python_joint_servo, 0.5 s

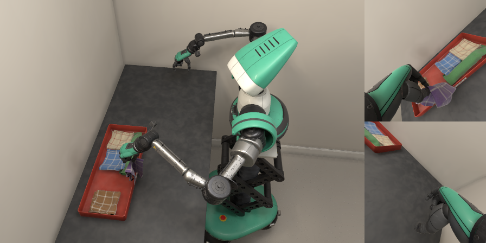R joints 57 107 -56 118 95 -46 5, 420 -423 1020, 0 1 -100, 98 17 0, 47, tips 15 4 124, 15 89 125, 6 43 74, -10 40 66, -21 39 59. L joints 78 66 -60 102 69 -72 26, 559 300 1062, 0 1 -100, -99 13 0, 0, tips 14 -40 124, 16 -55 125, 7 -45 63, -10 -43 56, -22 -42 51. Torso joints 279. Base. Camera 229 1108 2229, 8 -67 -74, -99 -12 0
right.servo_j([1.003, 1.868, -0.977, 2.064, 1.664, -0.804, 0.093])
right.gripper.move(0.047)
right.move_thumb(0.015, 0.004, 0.124)
right.move_index(0.015, 0.089, 0.125)
right.move_middle(0.006, 0.043, 0.074)
right.move_ring(-0.010, 0.040, 0.066)
right.move_little(-0.021, 0.039, 0.059)
left.servo_j([1.361, 1.147, -1.045, 1.775, 1.212, -1.264, 0.456])
left.gripper.move(0.000)
left.move_thumb(0.014, -0.040, 0.124)
left.move_index(0.016, -0.055, 0.125)
left.move_middle(0.007, -0.045, 0.063)
left.move_ring(-0.010, -0.043, 0.056)
left.move_little(-0.022, -0.042, 0.051)
torso.move(0.279)
base.move(0.000, 0.000, 0.000)

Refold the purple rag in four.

right.move_thumb(0.015, 0.005, 0.124)
left.servo_j([1.294, 1.265, -1.004, 1.900, 1.439, -1.196, 0.161])
left.move_thumb(0.016, -0.051, 0.119)
left.move_index(0.018, -0.043, 0.120)
left.move_little(-0.022, -0.042, 0.052)
